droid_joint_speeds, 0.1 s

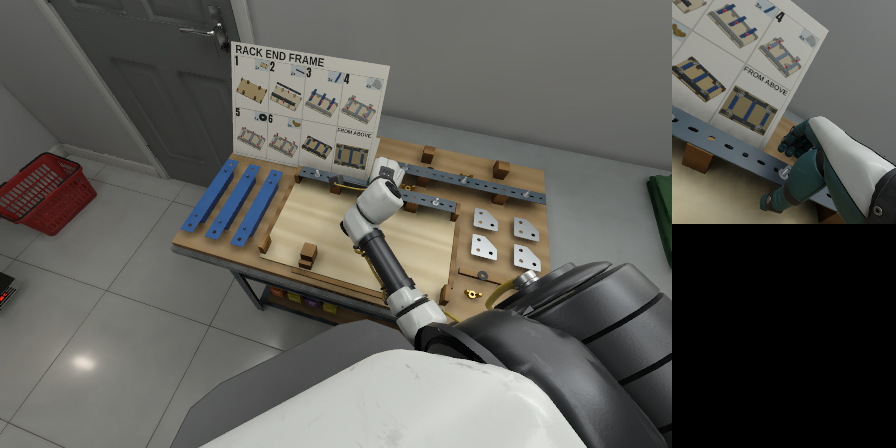R joints 1 8 92 -35 -51 62, 493 -364 71, 34 -15 -93, 65 -67 35, 60, tips 16 -8 123, 21 67 125, 5 68 124, -13 74 122, -27 76 109. Torso joints 440. Base. Head -26 57. Camera 54 -34 709, 48 -23 -84, -44 -90 0

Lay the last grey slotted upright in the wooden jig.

[0.00, 0.00, 0.00, 0.00, 0.00, 0.00, 0.43, 0.000, 0.000, 0.000, 0.000, 0.000, 0.000, 0.000, 0.000, 0.000, 0.000, 0.000, 0.000, 0.000, 0.000, 0.000, 0.000, 0.000, 0.000, 0.00, 0.00, 0.00]
